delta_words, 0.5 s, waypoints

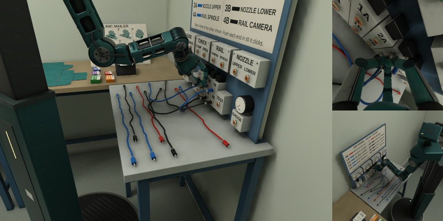R 168 322 896, 69 72 11, 50 -35 -79, 0, tips 0 -11 150, 0 0 145, -11 6 151. Base. Camera 444, 1 46 89, 100 -2 0

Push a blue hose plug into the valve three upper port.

R right 1 down 1 tipaway 1 tipright 3 open 28t500489503i519511508m491505502
